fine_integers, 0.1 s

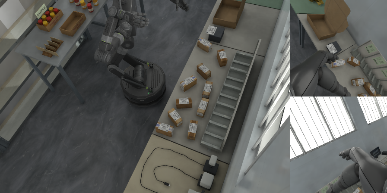R 209 -392 699, 96 10 -27, 21 -90 38, 96, tips 15 -12 123, 21 106 124, 4 106 125, -13 107 122, -28 104 102. L 455 28 371, 32 -84 -43, -74 -51 43, 96, tips 15 12 123, 21 -106 124, 4 -106 125, -13 -107 122, -28 -104 102. Base. Camera 404 -1671 1888, -13 50 -86, 99 4 -12
20947,-39169,69946,22914,6085,17733,9600,1493,-1202,12307,2112,10563,12425,394,10632,12533,-1255,10667,12163,-2815,10435,10224,45522,2825,37141,20124,-7350,8841,9600,1501,1196,12309,2111,-10563,12425,396,-10617,12531,-1256,-10692,12153,-2815,-10438,10222,0,0,0

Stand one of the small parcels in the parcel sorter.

20942,-39004,70010,22908,6092,17723,9600,1492,-1200,12307,2112,10562,12425,393,10631,12533,-1256,10666,12164,-2816,10434,10224,45508,2961,37218,20121,-7350,8841,9600,1500,1194,12310,2111,-10562,12425,396,-10616,12531,-1257,-10693,12153,-2816,-10437,10222,1323,-1213,-166
